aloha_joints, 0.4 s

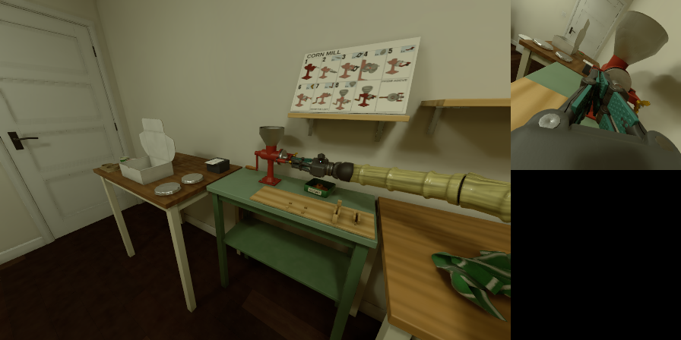R joints 115 44 59 84 38 -31 53, 958 -127 1017, 47 88 1, 85 -45 27, 3. Torso joints 396. Camera 143 7 1284, 93 7 -36, 8 -100 0
[2.007, 0.772, 1.028, 1.471, 0.668, -0.534, 0.917, 0.03, 0.396]

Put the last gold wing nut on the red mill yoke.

[2.005, 0.767, 1.031, 1.467, 0.670, -0.532, 0.916, 0.00, 0.396]
